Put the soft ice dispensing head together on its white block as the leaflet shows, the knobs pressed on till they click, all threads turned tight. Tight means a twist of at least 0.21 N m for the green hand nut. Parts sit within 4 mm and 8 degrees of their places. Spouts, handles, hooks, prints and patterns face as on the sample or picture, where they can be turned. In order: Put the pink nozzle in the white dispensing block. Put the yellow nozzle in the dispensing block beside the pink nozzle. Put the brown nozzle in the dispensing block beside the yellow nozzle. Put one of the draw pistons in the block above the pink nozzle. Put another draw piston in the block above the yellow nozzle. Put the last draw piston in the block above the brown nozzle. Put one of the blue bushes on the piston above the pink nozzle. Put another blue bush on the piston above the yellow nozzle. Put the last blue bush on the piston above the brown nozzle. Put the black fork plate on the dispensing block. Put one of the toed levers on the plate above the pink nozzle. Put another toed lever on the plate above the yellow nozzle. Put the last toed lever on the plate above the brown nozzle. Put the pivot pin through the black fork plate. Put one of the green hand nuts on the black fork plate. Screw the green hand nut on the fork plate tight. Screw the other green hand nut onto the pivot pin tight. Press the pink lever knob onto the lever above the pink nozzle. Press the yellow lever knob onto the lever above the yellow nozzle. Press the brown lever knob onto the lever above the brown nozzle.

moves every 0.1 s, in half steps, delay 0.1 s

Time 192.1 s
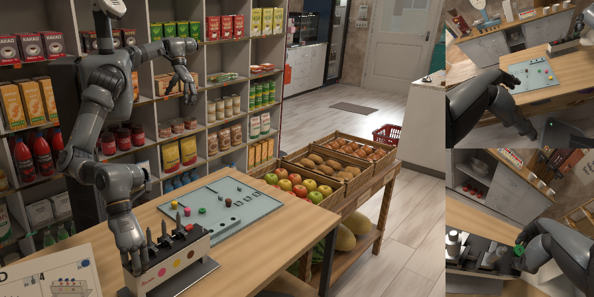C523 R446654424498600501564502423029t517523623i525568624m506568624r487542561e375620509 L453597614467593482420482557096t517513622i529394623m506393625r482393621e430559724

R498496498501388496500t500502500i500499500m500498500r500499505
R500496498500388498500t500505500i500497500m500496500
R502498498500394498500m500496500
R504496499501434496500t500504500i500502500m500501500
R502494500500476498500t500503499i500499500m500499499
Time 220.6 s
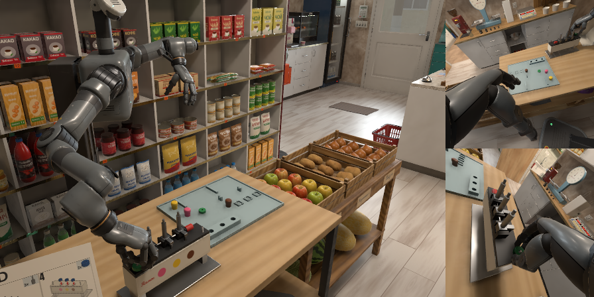C523 R446653424498600500598502481018t518529623i525563623m506566624r487540561e373603496 L453597614467593482420482557096t517513622i529394623m506393625r482393621e430559724

R500500500498606500500r500500497e463562556
R500500500498608498500
R500500500500610500500m500489496r500501497
R498500500500612500500
R496500499500614500500
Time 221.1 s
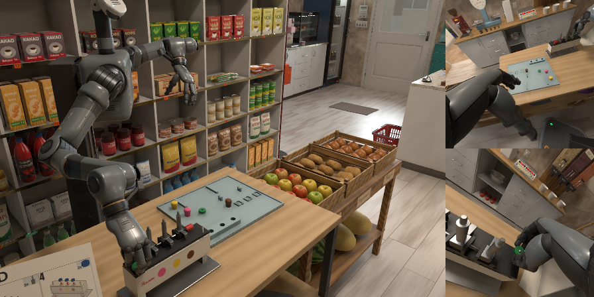C523 R447653424499600500545501411018t517530623i525563624m506566624r487541558e371617508 L453597614467593482420482557096t517513622i529394623m506393625r482393621e430559724

R496500501500614502500r500501499
R494500501502614502500
R493500503502614502500
R493500503502614502500
R493498505501588504500t500509498i500495499m500494498
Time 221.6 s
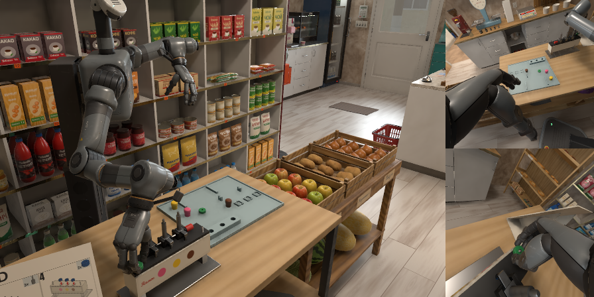C523 R447653423501600499446500416018t518530623i525564624m506566624r487542557e397624508 L453597614467593482420482557096t517513622i529394623m506393625r482393621e430559724

R493498507503542505500t499500500i500499500m500500501
R493500507504486503500t499499500i500501500m500501500
R493500507502434500500t500499500i500501500m500502500e424506506
R495500507502402500500t499499500i500502500e393502509
R497500506502388500500m500502500e391490508
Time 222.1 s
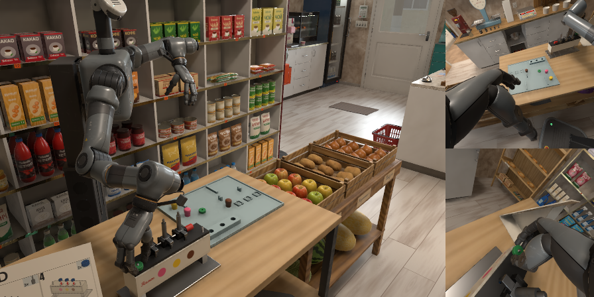C523 R446653424499600499466499406024t518528623i525568625m506569625r487542557e390624508 L453597614467593482420482557096t517513622i529394623m506393625r482393621e430559724

R500502502502386500500t500499499i500499499m500500499
R500502500502386500500
R500502502500386498500i500498499m500499500
R498498502500386498500
R496498501500388498500i500499500
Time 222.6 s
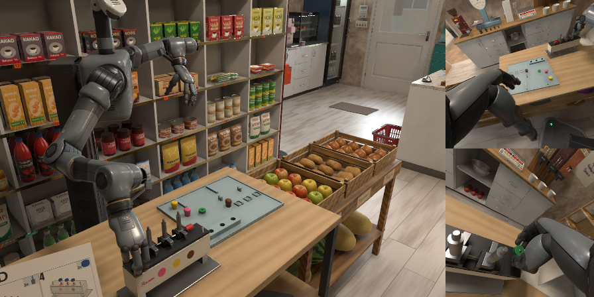C523 R446653424498600500572501431025t518527622i525567624m506569624r487542557e369615506 L453597614467593482420482557096t517513622i529394623m506393625r482393621e430559724

R498500500500392498500
R500500498502390498500t499501501i500499501r500498510
R502498498502388500500i500498501
R504494501501408496500t499502501i500497501
R502494500501452496500t500502500i500500499m500498500
